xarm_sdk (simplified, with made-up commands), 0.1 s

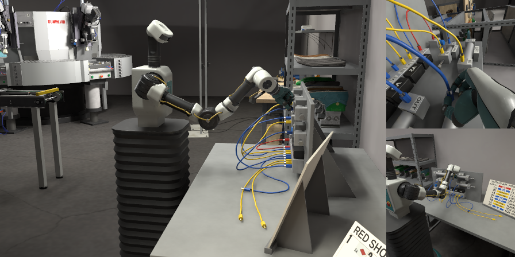R 693 -116 306, 72 1 -69, -1 100 0, 3, tips 22 34 106, 18 58 107, 7 45 62, -10 43 55, -22 42 51. Base. Camera 634 -2028 651, -21 95 -22, 98 21 -1
arm.set_servo_cartesian([693.3, -116.2, 306.3, 179.8, 46.2, -179.8])
arm.set_gripper_position(25)
arm.move_thumb(22.1, 33.6, 106.1)
arm.move_index(18.5, 57.8, 107.1)
arm.move_middle(6.8, 45.2, 62.2)
arm.move_ring(-10.2, 43.2, 55.3)
arm.move_little(-22.0, 41.7, 50.8)
base.move(0.0, 0.0, 0.0)

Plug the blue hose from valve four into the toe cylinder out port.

arm.set_servo_cartesian([691.2, -115.2, 304.7, 179.7, 45.9, -179.9])
arm.set_gripper_position(0)
arm.move_thumb(20.6, 53.8, 93.9)
arm.move_index(22.6, 40.2, 95.3)
arm.move_ring(-9.9, 43.1, 55.0)
arm.move_little(-21.6, 41.7, 51.0)
base.move(0.3, 0.0, 0.0)
